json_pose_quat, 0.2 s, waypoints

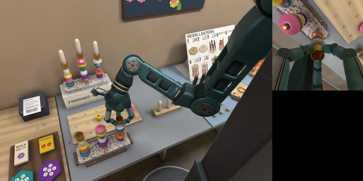R 150 335 172, 0 -1 -100, 61 -79 1, 24, tips 0 -20 152, 17 10 152, -18 11 152. Base. Camera -283 315 730, 73 -7 -68, -7 -100 3
{"arm": {"position": [0.150, 0.335, 0.172], "rotation": [0.006, 0.947, 0.322, -0.002], "gripper": 0.024, "thumb": [0.000, -0.020, 0.152], "index": [0.017, 0.010, 0.152], "middle": [-0.018, 0.011, 0.152]}, "base": [0.000, 0.000, 0.000]}

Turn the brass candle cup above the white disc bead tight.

{"arm": {"position": [0.150, 0.334, 0.172], "rotation": [0.007, 0.997, 0.079, 0.001], "gripper": 0.010, "thumb": [0.000, -0.008, 0.147], "index": [0.002, 0.002, 0.145], "middle": [-0.003, 0.001, 0.144]}}
